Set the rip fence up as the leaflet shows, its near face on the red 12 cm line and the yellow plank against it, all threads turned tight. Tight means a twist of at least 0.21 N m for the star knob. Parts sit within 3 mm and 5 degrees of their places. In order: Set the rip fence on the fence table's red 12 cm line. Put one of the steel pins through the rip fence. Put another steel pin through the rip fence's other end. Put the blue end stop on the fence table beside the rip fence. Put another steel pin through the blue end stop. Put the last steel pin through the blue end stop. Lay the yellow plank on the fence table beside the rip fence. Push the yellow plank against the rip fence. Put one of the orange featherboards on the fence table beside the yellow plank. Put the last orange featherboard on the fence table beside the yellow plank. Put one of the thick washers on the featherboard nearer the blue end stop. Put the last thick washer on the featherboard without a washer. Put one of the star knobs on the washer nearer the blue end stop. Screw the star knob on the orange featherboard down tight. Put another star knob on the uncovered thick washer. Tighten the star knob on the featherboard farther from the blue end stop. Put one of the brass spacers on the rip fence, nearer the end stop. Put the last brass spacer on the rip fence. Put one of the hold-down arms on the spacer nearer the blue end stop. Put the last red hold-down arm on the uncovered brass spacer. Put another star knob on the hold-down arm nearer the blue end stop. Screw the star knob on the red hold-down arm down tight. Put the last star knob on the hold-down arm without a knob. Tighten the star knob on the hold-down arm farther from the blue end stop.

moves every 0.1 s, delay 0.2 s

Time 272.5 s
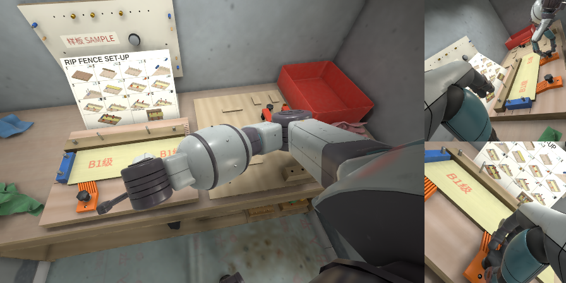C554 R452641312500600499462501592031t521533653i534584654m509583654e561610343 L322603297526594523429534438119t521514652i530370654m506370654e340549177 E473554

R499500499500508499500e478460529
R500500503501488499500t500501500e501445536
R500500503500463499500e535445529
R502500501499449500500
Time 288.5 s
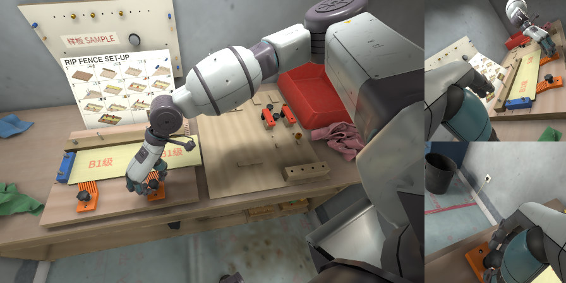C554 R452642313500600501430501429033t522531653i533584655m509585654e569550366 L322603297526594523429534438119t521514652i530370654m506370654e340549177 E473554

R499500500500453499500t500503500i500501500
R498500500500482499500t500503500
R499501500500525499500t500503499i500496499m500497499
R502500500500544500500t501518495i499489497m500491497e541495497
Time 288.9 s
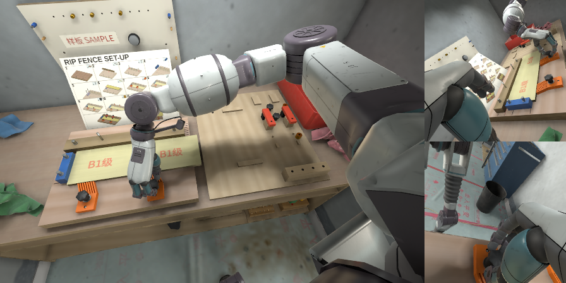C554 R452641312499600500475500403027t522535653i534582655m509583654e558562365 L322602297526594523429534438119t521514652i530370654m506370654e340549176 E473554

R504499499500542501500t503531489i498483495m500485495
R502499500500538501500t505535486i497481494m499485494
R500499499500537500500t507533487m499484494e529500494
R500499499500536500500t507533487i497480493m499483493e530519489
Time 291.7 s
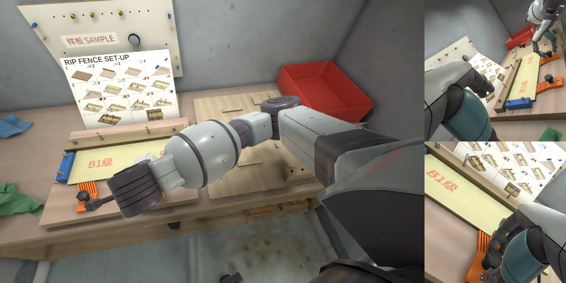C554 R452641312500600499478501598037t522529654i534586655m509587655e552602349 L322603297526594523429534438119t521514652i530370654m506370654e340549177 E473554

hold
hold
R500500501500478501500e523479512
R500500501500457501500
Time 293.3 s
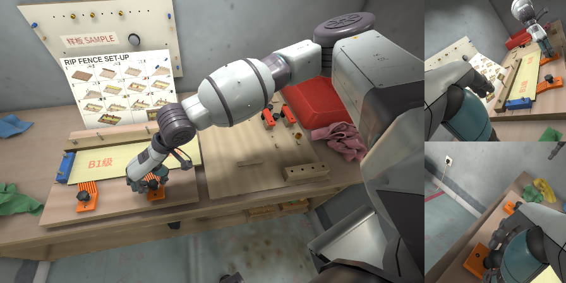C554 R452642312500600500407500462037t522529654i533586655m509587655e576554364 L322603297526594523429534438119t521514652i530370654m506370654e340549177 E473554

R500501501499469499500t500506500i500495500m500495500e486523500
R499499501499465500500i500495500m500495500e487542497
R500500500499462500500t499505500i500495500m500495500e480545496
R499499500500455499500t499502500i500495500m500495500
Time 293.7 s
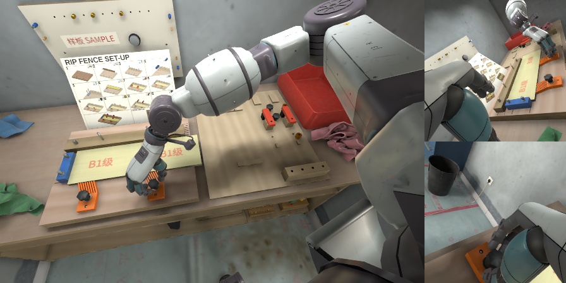C554 R452642313500600500432500427031t522532654i533584655m509584655e569551366 L322603297526594523429534438119t521514652i530370654m506370654e340549177 E473554

R499500500500458499500t500508498i500496499m500496499
R498500500500495499500t502521493i499490496m500491495
R500500500500533499500t503531488i498486494m499487493e530497498
R502500500500544500500t502528490i498487496m499490496
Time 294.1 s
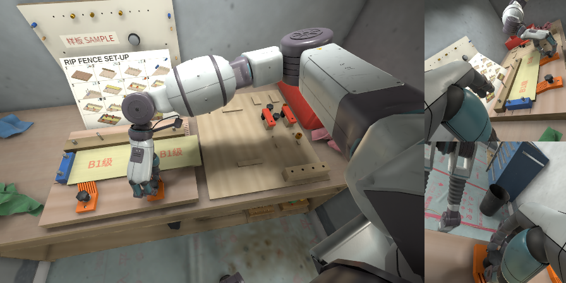C554 R451641312500600499479499402025t521535654i534580655m509580655e557564364 L322603297526594523429534438119t521514652i530370654m506370654e340549176 E473554

R502499500500541501500t502530490i497485496m500489496
R501499499500538500500t504531488i497483495m500486495
R500500499500536500500t504530489e529503493
R501500499500535500500t504528490i497485495m500487495e530524487
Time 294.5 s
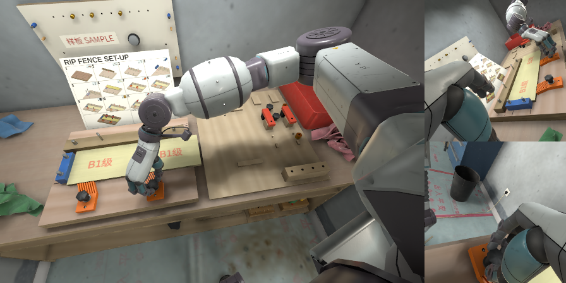C554 R451642312501600499444500417021t521538653i534580654m508579654e570562363 L322602297526594523429534438119t521514652i530370654m506370654e340549176 E473554

R501500499500535501500t503525491i498487496m500490496e527537484
R501500499501536501500t503523493i498489497m500491497
R501500499501536500500t503522493
R500500499501537500500t503520494i498489497m500491497
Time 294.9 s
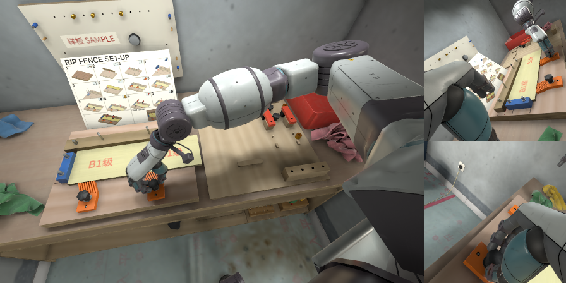C554 R452642312501600498407500463021t521537653i534579654m509578654e582570359 L322603297526594523430534438119t521514652i530370654m506370654e340549177 E473554

R500500499501541500500i498490497
R500500499501546500500t503520494m499492497
R500500499501549500500t503519494
R499500499502550500500e460545485
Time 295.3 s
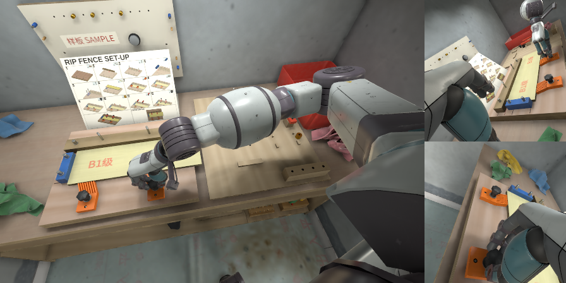C554 R452642312500600498402501518022t521537653i534579655m509579654e584584354 L322603297526594523430534438119t521514652i530370654m506370654e340549176 E473554

R499500499502546500500t502512497i499494498m500495498e453533491
R499500500502533499500t500502500i500499500m500499500
R499500500501522499500t500499500i500501500m500501500
R500500500501518499500e477514493
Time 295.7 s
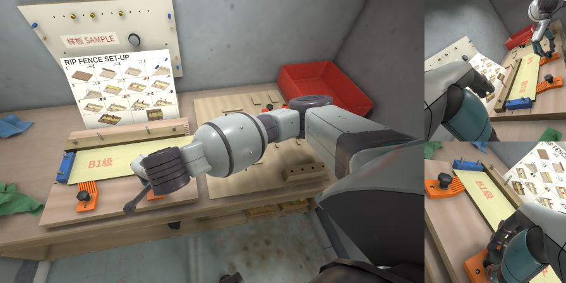C554 R452642312498600499437500578022t521537653i534579654m508579654e570601348 L322603297526594523429534438119t521514652i530370654m506370654e340549177 E473554

R500500500501517499500i500501500m500501500
R500500500501517499500t501500500i500501500m500501500
R499500499500516499500t501497500i500505500m500504500e474493507
R499500500501498499500t501494500i499507500m501507500e491463526
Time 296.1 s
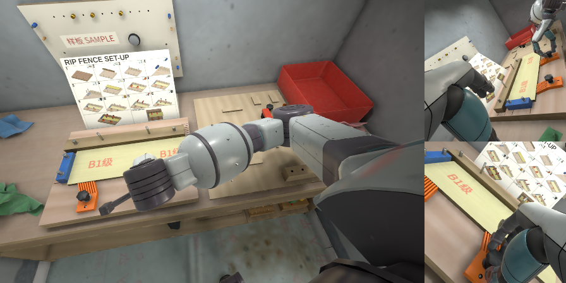C554 R451642312499600499462500592026t520534653i534581655m508580654e561608345 L322603297526594523429534438119t521514652i530370654m506370654e340549176 E473554

R499500502501470499500t501495500m501506500e525448530
R502500502500451499500t500498500i499501500m501502500
R504499501499446500500i500499500e558451516
R503499501498447501500m500499500e552452512
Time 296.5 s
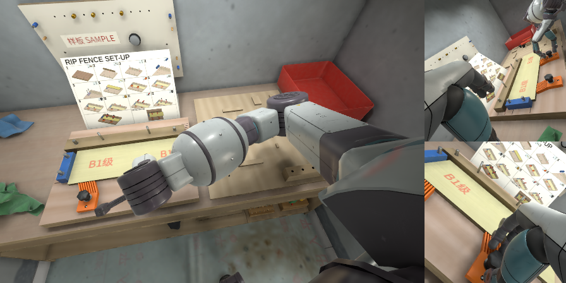C554 R451642312500600501455499589037t521530653i534587655m509587654e560597352 L322603297526594523430535438119t521514652i530370654m506370654e341549177 E473554

R501499501498449501500
R499500501498452501500e526455510
R499499502498459501500
R499498502498464501500
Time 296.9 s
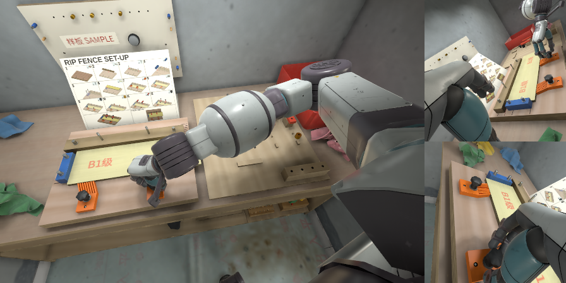C554 R452642312501600501405501532037t521529653i534587655m509587654e578577358 L322603297526594523429534438119t521514652i530370654m506370654e340549177 E473554

R500499501498466501500e492460510
R500499501498468500500
R499499502499470500500
R499500502499470500500
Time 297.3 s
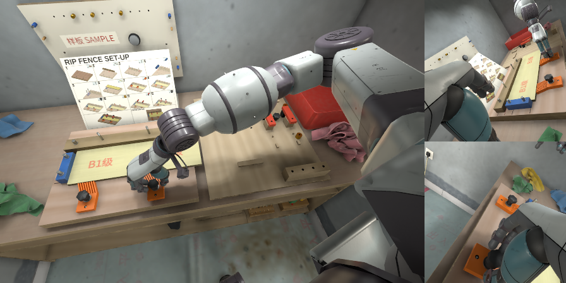C554 R452642312500600500403500476037t521529653i534587655m509586654e579560362 L322603297526594523429534438119t521514652i530370654m506370654e340549176 E473554

R499500502499470500500t500502500i500498500m500498500e482496504
R499500501499468500500t500505500i500495500m500495500e485520500
R499500499499465500500t500505500i500495500e485540496
R499500500499462500500t500505500i500494500m500495500e479543495
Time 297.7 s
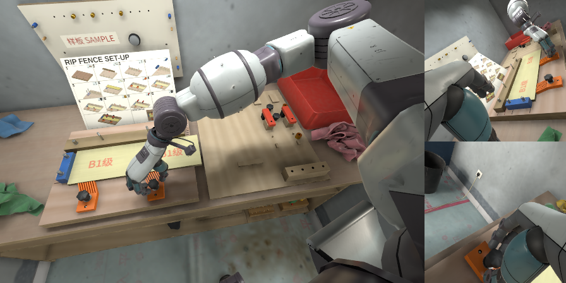C554 R452642313500600500419500441037t521529653i534586655m509586654e572551365 L322603297526594523429534438119t521514652i530370654m506370654e340549177 E473554

R499500500500455499500t500504500i500494500m500495500
R499501500500456499500t500504500i500499500m500501500
R499500500500491499500t501506499i499496499m500497499
R500500500500531499500t502519494i498490497m499491496
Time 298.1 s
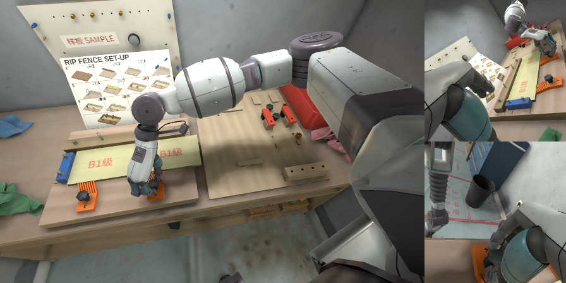C554 R452642312500600499470499405025t521535653i534580655m509581655e562565364 L322603297526594522429534438119t521514652i530370654m506370654e340549176 E473554

R503500500500545500500t502526491i498486495m499488495e542496496
R503500500500542501500t501520493i498489496m500492497
R501500499500539501500t503522493i498486496m500489496
R500500499500537500500t504524493i498485496m500487496e533515490
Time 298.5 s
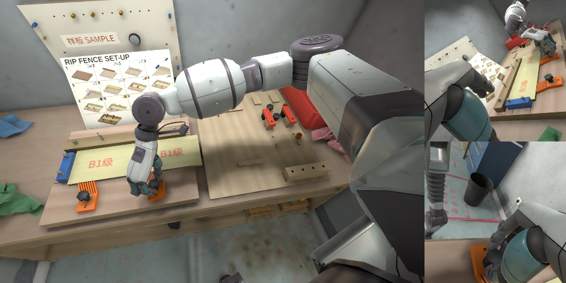C554 R452642313501600499457500410022t521537653i534580655m509579654e568566363 L322603297526594523430535438119t521514652i530370654m506370654e341549176 E473554

R501499499500536500500t505527491i498484495m499486495e532534484
R502500499501536501500t504526491i497486496m499489496
R502500499501536501500t504524492i497488496m499490496
R501500499501537501500t504522493
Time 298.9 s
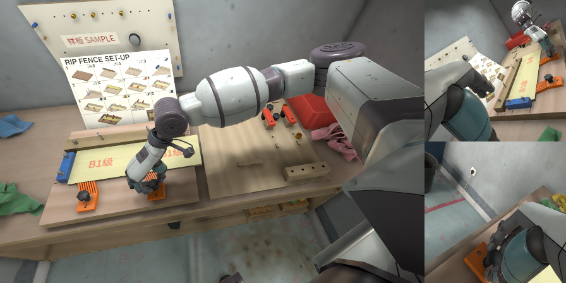C554 R452642312501600498412501453021t520537653i535578655m509578654e581571359 L322603297526594523430534438119t521514652i530370654m506370654e341549177 E473554

R500500499501538500500t504520494i498488497m500491497
R500500499501542500500
R500500499501546500500t504520494i498489497m500492497
R500500499501549500500t504519494
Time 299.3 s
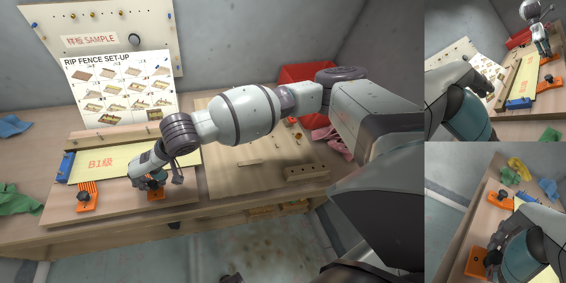C554 R452642312500600498400500506022t520537653i534579655m508579654e585583354 L322603297526594523430534438119t521514652i530370654m506370654e340549176 E473554

R500500499502551500500t503518495e457545484
R499500499502543499500t501509498i499494499m500496499e455530490
R499500499502527499500t499500500i500499500m500500501
R500500500501516499500i500501500m500501500
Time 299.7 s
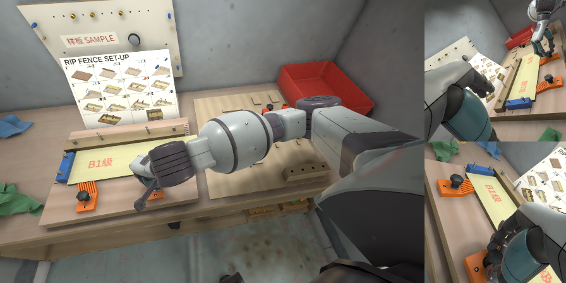C554 R452642312498600498428500569022t521537653i534579655m509578654e575602347 L322603297526594523429534438119t521514652i530370654m506370654e340549176 E473554

R500500500501512499500t501500500
R500500500501511499500i500501500m500501500e482509497
R500500499501511499500t501500500i500501500m500501500
R500500500500512499500t501496499i500506499m500505499
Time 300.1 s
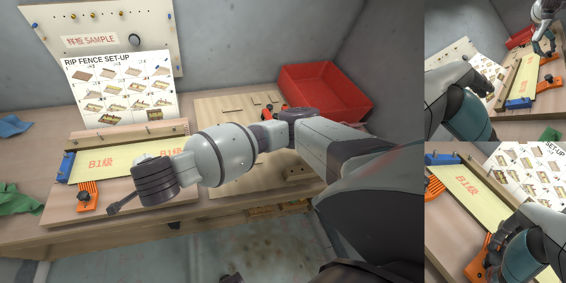C554 R451642312498600499453500588026t520535653i534581655m509580654e565609344 L322603297526594522429534438119t521514652i530370654m506370654e340549177 E473554

R499500500500512499500t502494499i499507499m500506499
R499500499500511500500m500505500e481493505
R499500499500508500500t501498500i500501500m500502501e480465526
R500499502501486499500i500499500e504448534
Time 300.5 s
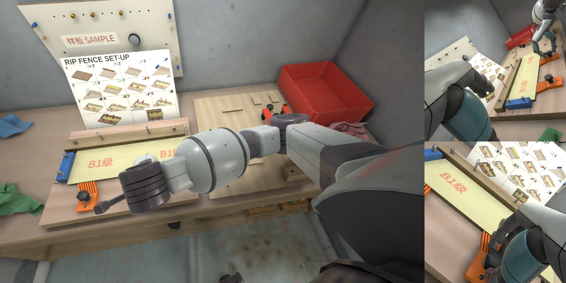C554 R452641312499600499469500595034t521531653i534586655m509585654e559613341 L322603297526594523429534438119t521514652i530370654m506370654e340549176 E473554

R501501502500461499500i500498500e537446529
R502500501499448500500i500499500
R503499501499446500500e557451515
R502499501499447501500
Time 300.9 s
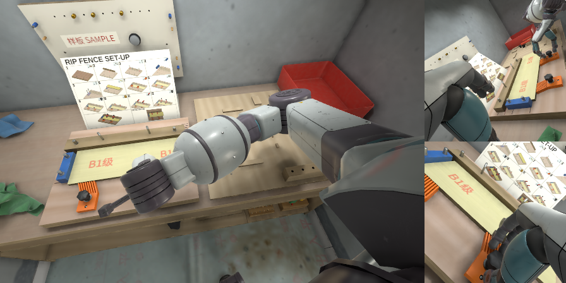C554 R452642312500600501450499587037t522529653i533587655m509587655e562595353 L322603297526594523430534438119t521514652i530370654m506370654e341549177 E473554

R500499500498449501500e536452510
R500499500497454501500
R499498502498460501500
R500499502498464501500
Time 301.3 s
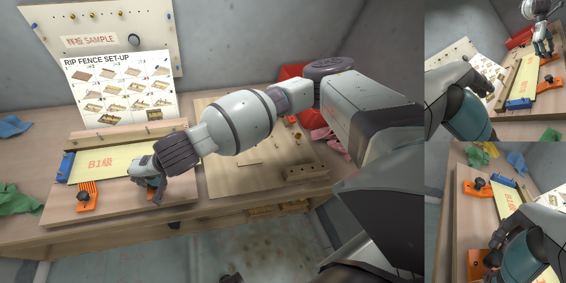C554 R452642312501600501404501527037t522529653i533586655m509587655e578575359 L322603297526594523429534438119t521514652i530370654m506370654e340549177 E473554

R500499501498467501500e489459511
R499498501498469501500
R499499502499470500500
R498499501499470500500
